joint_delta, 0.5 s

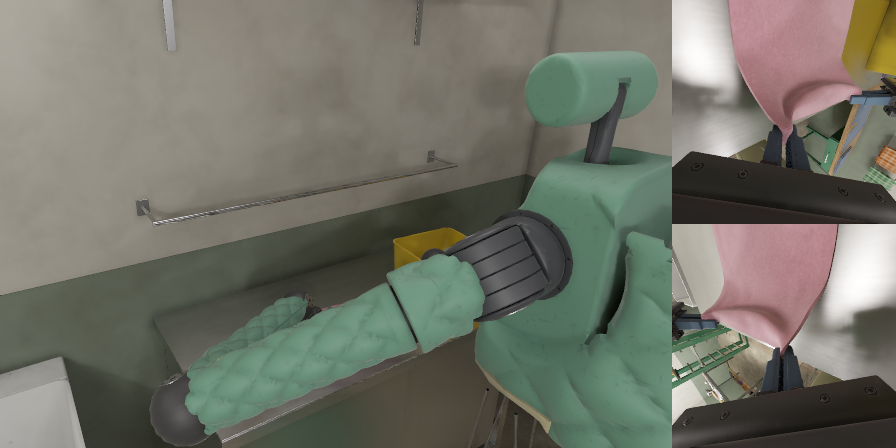R joints 33 53 -63 120 79 -55 44, 563 -109 73, -6 64 -76, 9 -76 -65, 3. L joints 48 52 -77 114 93 -57 27, 590 107 73, -21 -61 -76, -28 -71 65, 7. Torso joints 921. Base. Camera -270 881 948, 70 -60 -40, -64 -77 3

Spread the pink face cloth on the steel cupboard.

R458503481508492519506498 L468513474515492515510499
